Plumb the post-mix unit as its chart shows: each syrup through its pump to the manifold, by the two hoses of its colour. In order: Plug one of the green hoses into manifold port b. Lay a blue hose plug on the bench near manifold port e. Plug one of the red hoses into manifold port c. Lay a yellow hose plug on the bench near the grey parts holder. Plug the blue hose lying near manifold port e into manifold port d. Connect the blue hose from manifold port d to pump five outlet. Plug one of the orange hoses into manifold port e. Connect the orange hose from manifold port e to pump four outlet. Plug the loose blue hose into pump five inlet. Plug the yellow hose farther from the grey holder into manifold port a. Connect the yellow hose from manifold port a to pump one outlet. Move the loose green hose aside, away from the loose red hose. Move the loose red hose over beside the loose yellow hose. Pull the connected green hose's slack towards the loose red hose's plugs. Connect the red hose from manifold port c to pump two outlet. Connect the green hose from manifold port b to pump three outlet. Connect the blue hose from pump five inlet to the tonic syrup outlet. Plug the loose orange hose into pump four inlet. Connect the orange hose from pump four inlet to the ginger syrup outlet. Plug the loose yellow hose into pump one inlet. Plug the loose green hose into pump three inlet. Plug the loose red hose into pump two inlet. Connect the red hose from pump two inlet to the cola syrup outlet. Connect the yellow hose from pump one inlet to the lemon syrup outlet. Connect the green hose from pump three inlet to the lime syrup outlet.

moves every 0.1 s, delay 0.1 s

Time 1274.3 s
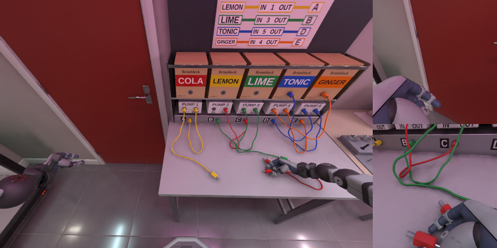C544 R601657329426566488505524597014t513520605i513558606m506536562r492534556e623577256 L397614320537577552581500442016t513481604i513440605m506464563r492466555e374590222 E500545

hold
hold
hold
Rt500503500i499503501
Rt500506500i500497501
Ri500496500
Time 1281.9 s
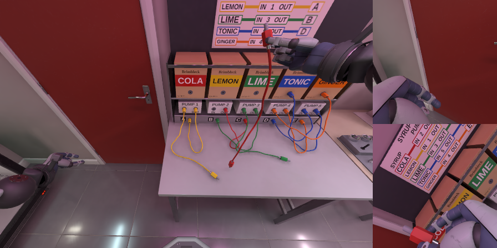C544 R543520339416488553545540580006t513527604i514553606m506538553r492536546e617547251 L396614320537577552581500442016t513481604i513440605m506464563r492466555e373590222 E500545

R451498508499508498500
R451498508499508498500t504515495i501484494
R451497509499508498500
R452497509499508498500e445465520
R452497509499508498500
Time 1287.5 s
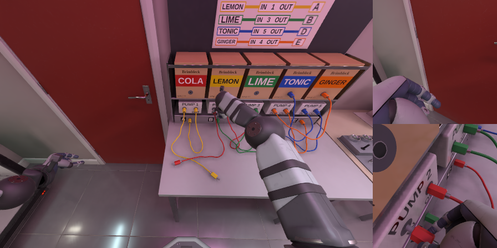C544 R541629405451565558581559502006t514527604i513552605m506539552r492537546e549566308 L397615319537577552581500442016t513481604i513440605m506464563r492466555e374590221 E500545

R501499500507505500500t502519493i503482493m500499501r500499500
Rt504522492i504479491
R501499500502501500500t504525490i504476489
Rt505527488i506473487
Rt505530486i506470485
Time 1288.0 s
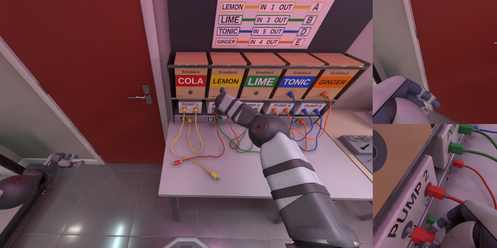C544 R541629406455561565581558502005t512528604i514552605m506538553r492536547e551565309 L397615320537577552581500442016t513481604i513440605m506464563r492466555e374590221 E500545

Rt506531484i506469483
R501498500
Rt506533482i507467481
R500498501503502500500t508542471i510459469
R500498501506504500500t509543470i511458468
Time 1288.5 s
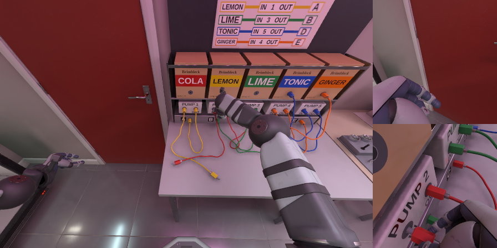C544 R541629406455560566581558502004t512528604i513552605m506538553r492536546e551564309 L397615320537577552581500442016t513481604i513440605m506464563r492466555e374590221 E500545

R499497501509506500500i511458467
R499497502510507500500t509540471
R499497503511508500500t508538473i512454466
R498497504513509500500t508539471i511454468
R498495506511506500500t508538472
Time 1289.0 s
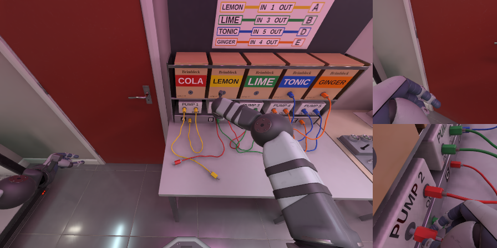C544 R540629407464549579582558501001t511533602i512557605m506538553r492536546e552563309 L397615320537577552581500442016t513481604i513440605m506464563r492466555e374590222 E500545

R498495508505503500500
R499494508
R498493510
R498493511
R498494512
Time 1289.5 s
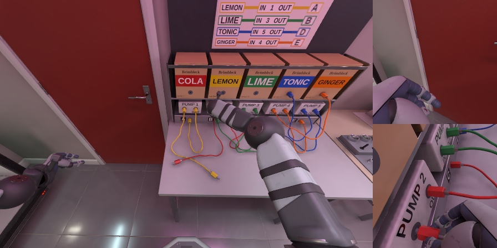C544 R539627409468545583582557500000t510538601i512561605m506538553r492536546e549566310 L397614320537577552581500442016t513481604i513440605m506464563r492466555e374590223 E500545

R498495511t509532475i512448467
R498493511
R499493512
R499494512
R499493509
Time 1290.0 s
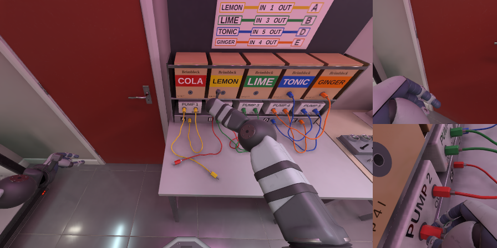C544 R539627411468546583582557500000t508540599i511564605m506538553r492536546e545569310 L397614320537577552581500442016t513481604i513440605m506464563r492466555e374590223 E500545

R499493510
hold
Rt511529478
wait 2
R503498505t510527480i511449472
R505501501t507513492i507459484m500499503r500499503
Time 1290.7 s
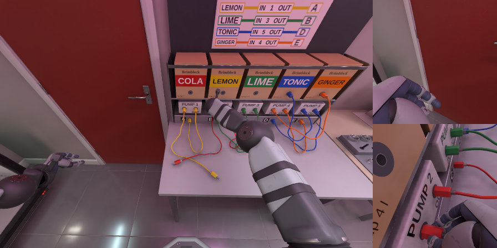C544 R538627412468546583582557499000t508541599i511565605m506538553r492536547e544570310 L396614320537577552581500442016t513481604i513440605m506464563r492466555e374590223 E500545

R507503499t505491503i503482498m499500506r500497506
R507504497t504481504i501496500m499499508r500499505
Rt503483503i500501500r500499506
R501499497t502485502m500499503r500500507
R500495491499499500500t500495501m500500502r500500507
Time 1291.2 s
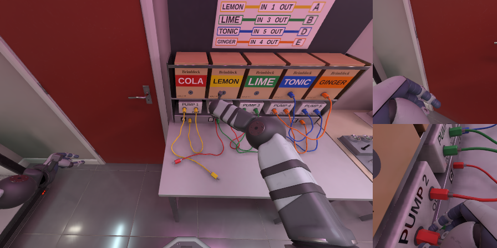C544 R541628409468544584582557501012t513523604i513558605m505536560r492534552e550566308 L397615320537577552581500442016t513481604i513440605m506464563r492466555e374590221 E500545

R501491484498498500500r500501505
R501487478496497500500t500502500m500501501
R501483473496496500500t500502500i500498500r500500499
R500482467496497500500i500499500r500500498
R499484462496498500500r500500497
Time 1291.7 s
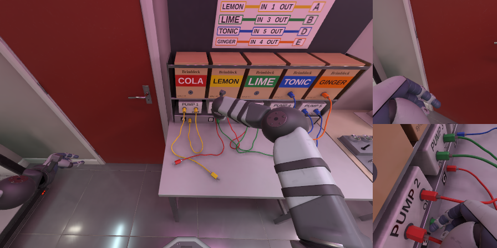C544 R540623401464548580582557502018t513518605i513560605m505536562r492534558e558555306 L397615319537577552581500442016t513481604i513440605m506464563r492466555e374590221 E500545

R498485457
R498487454
R498487453499500500500
R498487453
R497487454498500500500
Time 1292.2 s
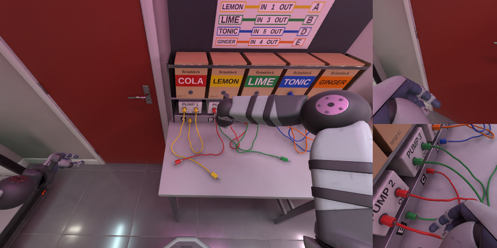C544 R539616378463551577582557501017t513519605i513560605m505537562r492534555e568541298 L397615320537577552581500442016t513481604i513440605m506464563r492466555e374590221 E500545

R498488455
R499491464
R499493475
R500497487
hold
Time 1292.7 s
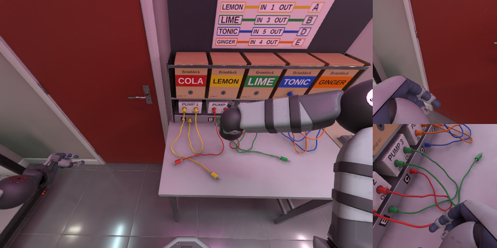C544 R537610358463553577582557500017t513519605i513560605m505537562r492534555e572532292 L397615320537577552581500442016t513481604i513440605m506464563r492466555e374590222 E500545

hold
hold
hold
hold
hold
R502499498
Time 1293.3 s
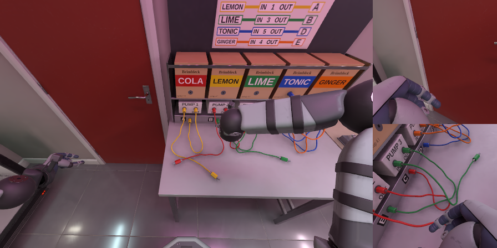C544 R537610357463553576582557500017t513519605i513560605m505537562r492534555e572531291 L397615320537577552581500442016t513481604i513440605m506464563r492466555e374590221 E500545

hold
hold
hold
B503503502
B511513509
B520525516
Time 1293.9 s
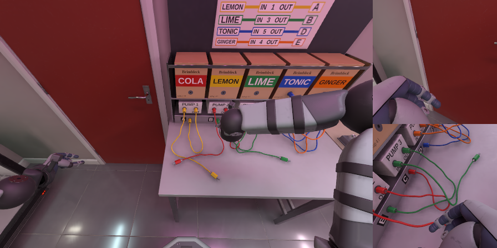C544 R537610356463553576582557500017t513519605i513560605m505537562r492534555e572531291 L397615320537577552581500442016t513481604i513440605m506464563r492466555e373590222 E500545

B525532520
B524530519
B518522514
hold
hold
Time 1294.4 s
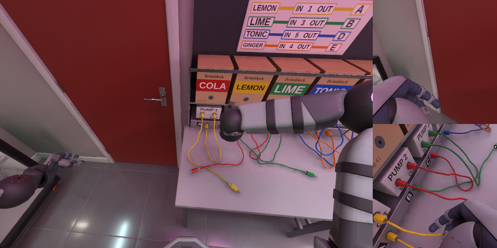C545 R538611356464554576582557499017t513519605i513560605m505537562r492534555e575531289 L397616319538577552581499442016t513481604i513440605m506464563r492466555e377590219 E500545

hold
hold
hold
hold
hold
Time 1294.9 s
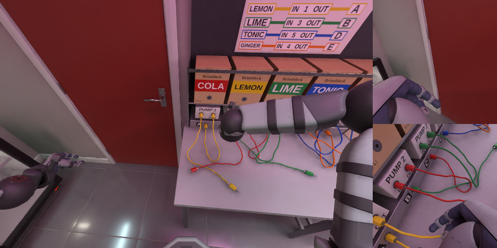C544 R537610357463552577582558500017t513519605i513560605m505537562r492534555e570531293 L396614320537577553581501442016t513481604i513440605m506464563r492466555e372590223 E500545

hold
hold
hold
R499503496500494499500
R496507493500488498500
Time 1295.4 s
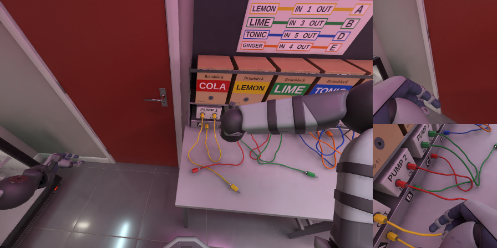C544 R537610356463553577582557500017t513519605i513560605m505537562r492534555e572531291 L397614320537577552581500442016t513481604i513440605m506464563r492466555e373590222 E500545

R497509490500484497500
R499508489500481496500
R499507488500479496500
R498507488501479496500
R497507489501479497500
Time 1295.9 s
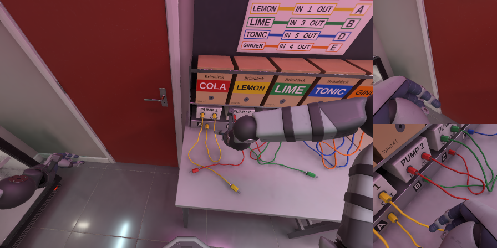C544 R535615351445556562582552525017t513519605i513560605m505537562r492534555e582533288 L397615320537577552581500442016t513481604i513440605m506464563r492466555e374590221 E500545

R497507490501479497500
R497506491501479496500
R497505490501478496500
R497505490502479497500
R497505490503479498500
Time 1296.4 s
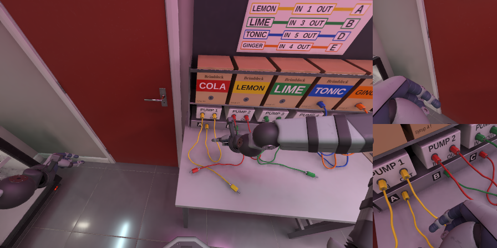C544 R532618346429559539569546556017t513519605i513560605m505537562r492534555e594539283 L396615320537577552581500442016t513481604i513440605m506464563r492466555e374590221 E500545

R497505490503479497500
R497505490503478497500
R496505491503479498500
R496505491503479498500
R496506491503479498500
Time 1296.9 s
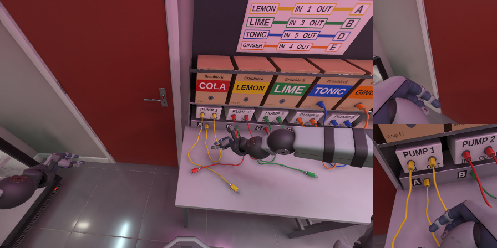C544 R530621340422562513544539581017t513519605i513560605m505537562r492534555e604546278 L396615320537577552581500442016t513481604i513440605m506464563r492466555e374590221 E500545

R496506491503479498500e508513498
R497507491504479498500e506512499
R497507491504479499500
R496509491504479499500
R496511491504479500500
